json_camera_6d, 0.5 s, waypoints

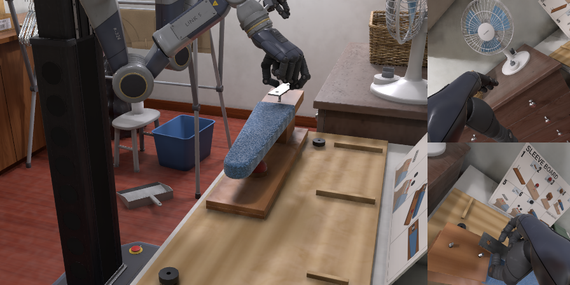R 155 -116 1090, 0 92 38, 85 20 -49, 13, tips 17 27 107, 18 65 108, 6 45 65, -10 42 57, -22 41 52. L 154 -360 1451, 33 91 26, -88 19 44, 96, tips 15 12 123, 21 -106 124, 4 -106 125, -13 -107 122, -28 -104 102. Base. Camera 477, -1 -92 -39
{"right": {"position": [0.155, -0.116, 1.090], "rotation": [0.525, -0.326, 0.786, 0.851, 0.199, -0.486], "gripper": 0.013, "thumb": [0.017, 0.027, 0.107], "index": [0.018, 0.065, 0.108], "middle": [0.006, 0.045, 0.065], "ring": [-0.010, 0.042, 0.057], "little": [-0.022, 0.041, 0.052]}, "left": {"position": [0.154, -0.360, 1.451], "rotation": [-0.357, 0.370, -0.858, -0.876, 0.187, 0.445], "gripper": 0.096, "thumb": [0.015, 0.012, 0.123], "index": [0.021, -0.106, 0.124], "middle": [0.004, -0.106, 0.125], "ring": [-0.013, -0.107, 0.122], "little": [-0.028, -0.104, 0.102]}, "base": [0.000, 0.000, 0.000]}

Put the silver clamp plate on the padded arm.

{"right": {"position": [0.165, -0.127, 1.147], "rotation": [0.355, -0.365, 0.861, 0.935, 0.129, -0.331], "gripper": 0.000, "thumb": [0.017, 0.031, 0.105], "index": [0.018, 0.061, 0.107], "middle": [0.006, 0.045, 0.065], "ring": [-0.011, 0.042, 0.057], "little": [-0.021, 0.040, 0.053]}, "left": {"position": [0.154, -0.359, 1.451], "rotation": [-0.357, 0.370, -0.858, -0.875, 0.188, 0.446], "gripper": 0.096, "thumb": [0.015, 0.012, 0.123], "index": [0.021, -0.106, 0.124], "middle": [0.004, -0.106, 0.125], "ring": [-0.013, -0.107, 0.122], "little": [-0.028, -0.104, 0.102]}, "base": [0.000, 0.000, 0.000]}
